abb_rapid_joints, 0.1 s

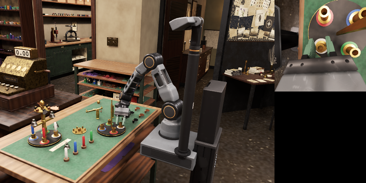R joints 8 24 125 43 55 -146, 390 61 58, -15 59 -79, 97 26 0, 32. Torso joints 526. Base. Camera -301 1276 731, 41 -86 -30, -90 -44 4
MoveAbsJ [7.9,24.3,125.4,43.0,55.4,-145.7], vmax, fine, tool0;
g_MoveTo 31.9;
Set_torso [525.7];
Set_base [0.0,0.0,0.0];

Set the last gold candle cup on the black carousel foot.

MoveAbsJ [7.8,24.3,125.5,43.1,55.3,-145.7], vmax, fine, tool0;
g_MoveTo 36.8;
